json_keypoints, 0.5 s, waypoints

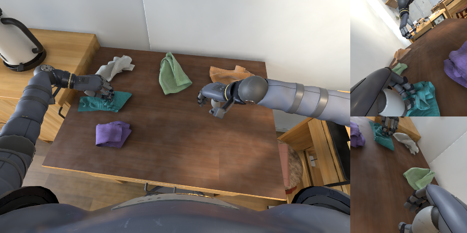R 450 -121 902, 0 0 -100, 75 67 0, 30, tips 15 25 125, 21 69 126, 4 69 126, -12 70 122, -27 72 109. L 531 288 845, 3 -38 -93, -8 92 -38, 1, tips 16 -41 123, 26 -57 126, 4 -58 126, -13 -51 122, -28 -52 109. Base. Head 0 62. Camera 115 0 1456, 47 0 -88, 0 -100 0
{"right": {"points": [450.0, -120.6, 1022.1, 431.0, -137.3, 902.1, 468.2, -104.0, 902.0], "thumb": [15.2, 24.5, 124.5], "index": [21.1, 69.4, 125.9], "middle": [4.0, 69.4, 125.7], "ring": [-12.3, 69.9, 121.6], "little": [-27.5, 71.5, 109.1]}, "left": {"points": [527.8, 333.0, 955.6, 530.6, 297.5, 840.6, 532.2, 278.1, 848.5], "thumb": [16.1, -41.4, 122.7], "index": [25.9, -56.5, 126.0], "middle": [3.7, -58.2, 125.8], "ring": [-12.8, -51.1, 122.2], "little": [-27.7, -51.7, 108.9]}, "base": [0.0, 0.0, 0.000], "head": [0.000, 1.082]}

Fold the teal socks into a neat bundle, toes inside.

{"right": {"points": [449.8, -120.7, 1022.1, 430.9, -137.2, 902.1, 467.9, -104.1, 902.0], "thumb": [15.4, 24.5, 124.5], "index": [21.0, 69.5, 125.9], "middle": [4.0, 69.5, 125.7], "ring": [-12.3, 70.0, 121.6], "little": [-27.5, 71.7, 109.1]}, "left": {"points": [528.8, 341.8, 944.9, 533.3, 302.7, 831.1, 535.3, 284.5, 839.2], "thumb": [19.3, -68.5, 108.9], "index": [20.0, -37.7, 117.7], "middle": [4.8, -46.9, 120.5], "ring": [-12.5, -51.0, 121.6]}}
